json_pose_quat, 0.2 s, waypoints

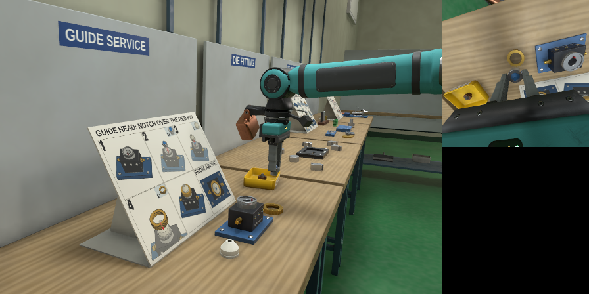R 522 68 135, 0 -1 -100, -29 96 -1, 30. Camera 5 847 368, 67 -72 -20, -73 -68 3
{"arm": {"position": [0.522, 0.068, 0.135], "rotation": [0.002, -0.148, 0.989, -0.003], "gripper": 0.030}}

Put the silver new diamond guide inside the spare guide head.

{"arm": {"position": [0.497, 0.095, 0.140], "rotation": [0.000, -0.244, 0.970, 0.001], "gripper": 0.020}}
